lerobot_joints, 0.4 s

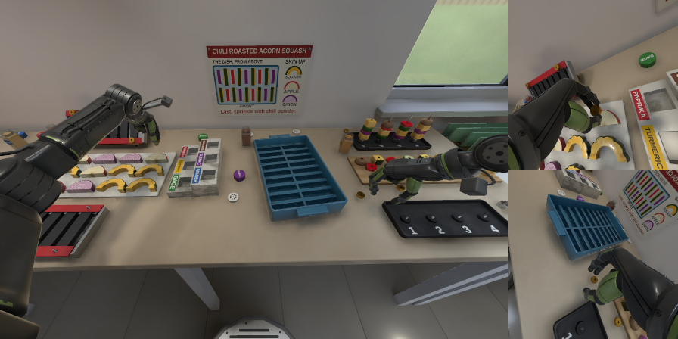R joints 46 85 -42 108 105 -62 -26, 420 -364 109, -2 1 -100, 71 70 -1, 35, tips 15 21 125, 24 72 125, 6 72 125, -10 41 66, -22 39 59. L joints 84 39 -74 55 56 -68 40, 687 372 108, -1 1 -100, -93 -38 1, 18, tips 15 -30 124, 24 -62 125, 6 -63 125, -10 -43 56, -22 -42 51. Torso joints 420. Base. Head 0 44. Camera 105 -3 512, 72 0 -70, 0 -100 0
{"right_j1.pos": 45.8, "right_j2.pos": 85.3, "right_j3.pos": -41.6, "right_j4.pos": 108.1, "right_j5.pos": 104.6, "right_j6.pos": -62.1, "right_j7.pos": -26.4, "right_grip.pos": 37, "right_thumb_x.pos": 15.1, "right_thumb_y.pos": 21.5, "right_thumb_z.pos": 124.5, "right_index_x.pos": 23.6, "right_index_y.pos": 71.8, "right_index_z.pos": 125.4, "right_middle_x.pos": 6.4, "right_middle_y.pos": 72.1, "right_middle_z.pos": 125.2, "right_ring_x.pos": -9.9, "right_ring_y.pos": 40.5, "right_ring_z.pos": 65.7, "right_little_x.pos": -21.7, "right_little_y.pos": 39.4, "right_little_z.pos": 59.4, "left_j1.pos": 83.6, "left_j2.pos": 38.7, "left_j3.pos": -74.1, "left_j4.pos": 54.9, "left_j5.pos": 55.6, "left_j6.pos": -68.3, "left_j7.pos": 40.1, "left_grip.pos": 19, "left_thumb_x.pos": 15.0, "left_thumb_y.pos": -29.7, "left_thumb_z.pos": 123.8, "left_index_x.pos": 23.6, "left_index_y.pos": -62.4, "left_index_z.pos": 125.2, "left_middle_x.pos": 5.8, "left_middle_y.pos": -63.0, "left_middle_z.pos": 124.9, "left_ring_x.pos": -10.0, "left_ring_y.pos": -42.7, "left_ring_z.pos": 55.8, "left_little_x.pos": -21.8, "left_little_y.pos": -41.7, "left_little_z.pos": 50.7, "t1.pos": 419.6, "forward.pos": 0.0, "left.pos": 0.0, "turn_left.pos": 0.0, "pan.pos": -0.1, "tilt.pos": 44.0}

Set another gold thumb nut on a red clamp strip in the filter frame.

{"right_j1.pos": 45.9, "right_j2.pos": 85.3, "right_j3.pos": -41.6, "right_j4.pos": 108.2, "right_j5.pos": 104.5, "right_j6.pos": -62.1, "right_j7.pos": -26.2, "right_grip.pos": 37, "right_thumb_x.pos": 15.1, "right_thumb_y.pos": 20.9, "right_thumb_z.pos": 124.5, "right_index_x.pos": 23.6, "right_index_y.pos": 71.9, "right_index_z.pos": 125.4, "right_middle_x.pos": 6.4, "right_middle_y.pos": 72.2, "right_middle_z.pos": 125.2, "right_ring_x.pos": -10.0, "right_ring_y.pos": 40.5, "right_ring_z.pos": 65.5, "right_little_x.pos": -21.7, "right_little_y.pos": 39.5, "right_little_z.pos": 59.4, "left_j1.pos": 83.6, "left_j2.pos": 38.8, "left_j3.pos": -74.1, "left_j4.pos": 54.9, "left_j5.pos": 55.7, "left_j6.pos": -68.2, "left_j7.pos": 40.0, "left_grip.pos": 3, "left_thumb_x.pos": 15.5, "left_thumb_y.pos": -40.6, "left_thumb_z.pos": 120.9, "left_index_x.pos": 22.7, "left_index_y.pos": -56.6, "left_index_z.pos": 123.5, "left_middle_x.pos": 5.6, "left_middle_y.pos": -57.3, "left_middle_z.pos": 122.9, "left_ring_x.pos": -10.5, "left_ring_y.pos": -42.1, "left_ring_z.pos": 56.1, "left_little_x.pos": -21.4, "left_little_y.pos": -41.8, "left_little_z.pos": 50.5, "t1.pos": 419.6, "forward.pos": 4.8, "left.pos": -78.8, "turn_left.pos": -0.2, "pan.pos": 0.0, "tilt.pos": 44.0}
